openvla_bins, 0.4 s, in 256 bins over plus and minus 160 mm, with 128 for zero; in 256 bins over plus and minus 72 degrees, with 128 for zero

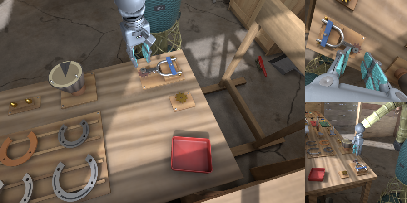R -48 -168 622, 5 47 88, -90 40 -16, 40. Base. Camera 1452, -4 -47 -88

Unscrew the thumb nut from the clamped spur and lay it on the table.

133 150 164 128 128 128 91 128 128 128
